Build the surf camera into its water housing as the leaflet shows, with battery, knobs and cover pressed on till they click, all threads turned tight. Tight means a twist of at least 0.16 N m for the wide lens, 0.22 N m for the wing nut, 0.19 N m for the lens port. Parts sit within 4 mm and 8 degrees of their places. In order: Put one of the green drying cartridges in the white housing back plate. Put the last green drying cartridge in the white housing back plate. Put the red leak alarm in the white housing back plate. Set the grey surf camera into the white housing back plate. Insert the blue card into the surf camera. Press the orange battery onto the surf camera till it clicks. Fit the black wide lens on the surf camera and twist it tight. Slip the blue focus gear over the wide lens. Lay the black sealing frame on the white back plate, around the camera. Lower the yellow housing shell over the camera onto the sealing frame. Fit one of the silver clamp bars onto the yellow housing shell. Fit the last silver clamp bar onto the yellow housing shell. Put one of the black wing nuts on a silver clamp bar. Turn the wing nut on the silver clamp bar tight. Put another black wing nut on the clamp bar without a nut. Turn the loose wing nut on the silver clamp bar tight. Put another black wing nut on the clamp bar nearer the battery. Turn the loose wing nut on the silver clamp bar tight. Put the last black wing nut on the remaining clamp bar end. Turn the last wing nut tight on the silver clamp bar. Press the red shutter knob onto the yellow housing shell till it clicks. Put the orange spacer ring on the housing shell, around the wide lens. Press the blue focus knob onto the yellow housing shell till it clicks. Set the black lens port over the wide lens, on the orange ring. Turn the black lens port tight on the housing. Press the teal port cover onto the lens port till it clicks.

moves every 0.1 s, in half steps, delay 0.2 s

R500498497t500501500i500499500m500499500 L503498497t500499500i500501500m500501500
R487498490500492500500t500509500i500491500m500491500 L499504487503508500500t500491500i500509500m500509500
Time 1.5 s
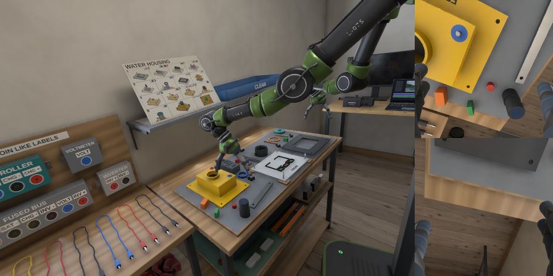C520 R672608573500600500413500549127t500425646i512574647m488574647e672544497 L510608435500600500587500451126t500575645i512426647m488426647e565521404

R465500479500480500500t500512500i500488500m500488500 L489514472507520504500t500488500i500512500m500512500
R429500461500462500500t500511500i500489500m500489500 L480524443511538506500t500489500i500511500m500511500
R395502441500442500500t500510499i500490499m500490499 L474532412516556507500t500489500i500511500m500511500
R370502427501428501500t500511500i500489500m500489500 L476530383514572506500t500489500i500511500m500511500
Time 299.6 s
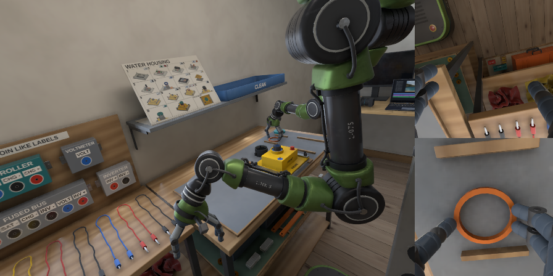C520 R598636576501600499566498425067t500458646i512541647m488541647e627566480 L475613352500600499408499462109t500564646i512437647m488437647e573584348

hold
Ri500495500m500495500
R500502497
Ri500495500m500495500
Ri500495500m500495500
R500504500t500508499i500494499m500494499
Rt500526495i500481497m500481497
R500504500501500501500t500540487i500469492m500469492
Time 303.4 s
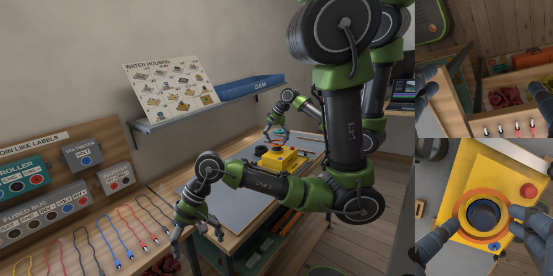C520 R576606489503600500595498468058t500462645i512537646m488537646e640585421 L475613352500600499408499462109t500564646i512437647m488437647e573584348

R501508499
R501502499
hold
hold
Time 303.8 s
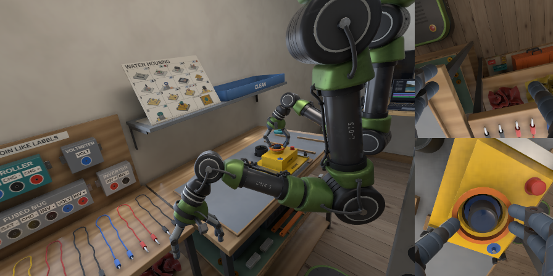C520 R575609488502600500595498469058t500462645i512537646m488537646e641585420 L475613352500600499408499462109t500564646i512437647m488437647e573584348

hold
R500502503
R500504503
R500508503
R500510500
R501512499
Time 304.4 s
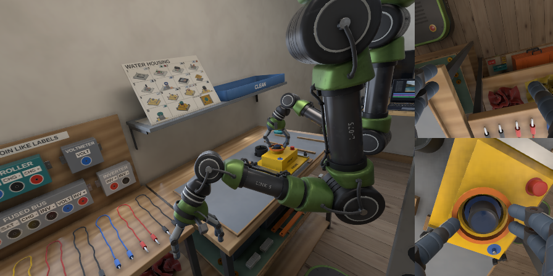C520 R575610488502600500595498469058t500462645i512537646m488537646e641585420 L475613352500600499408499462109t500564646i512437647m488437647e573584348

R501512499
R503512497
R501498499
hold
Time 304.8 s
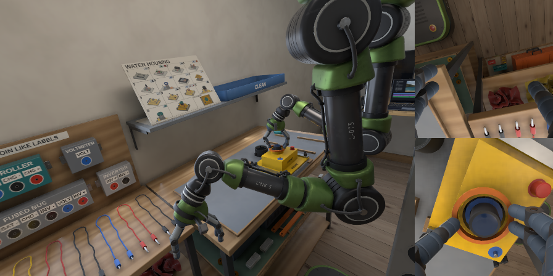C520 R575611488502600500595498469058t500462645i512537646m488537646e641585420 L475613352500600499408499462109t500564646i512437647m488437647e573584348

hold
hold
hold
hold
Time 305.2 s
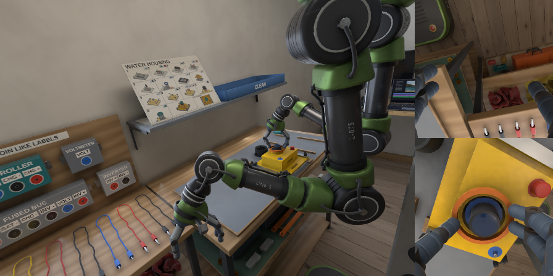C520 R575611488502600500595498469058t500462645i512537646m488537646e641585420 L475613352500600499408499462109t500564646i512437647m488437647e573584348

hold
R503496497
R504492499
hold
R504494499
